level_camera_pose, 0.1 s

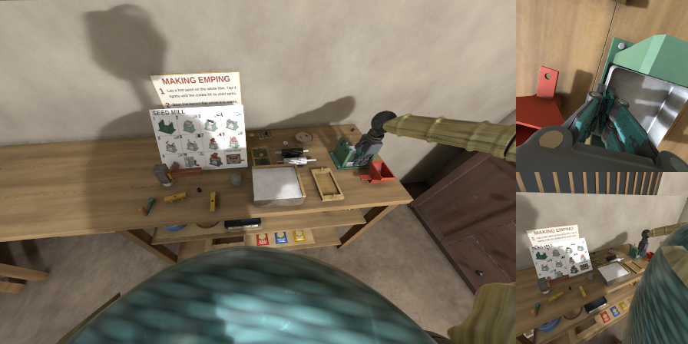R 507 633 598, -1 100 0, -10 0 100, 2. Camera 675, 0 77 64, 100 0 0
R627658399499600500490500600002

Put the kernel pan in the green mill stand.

R627658399500600500491500600029
